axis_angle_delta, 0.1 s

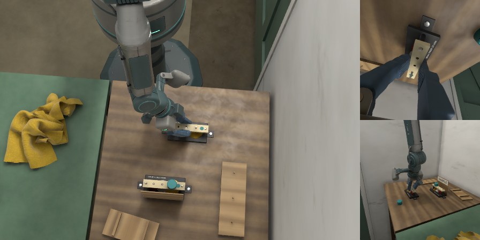R 511 79 51, 13 46 -88, -97 25 -1, 23. Base. Camera 925 -16 1315, -32 6 -94, 18 98 0

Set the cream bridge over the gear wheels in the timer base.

position: 0.0 0.0 -0.5; gripper: 1.3
base: 0.0 0.0 0.0
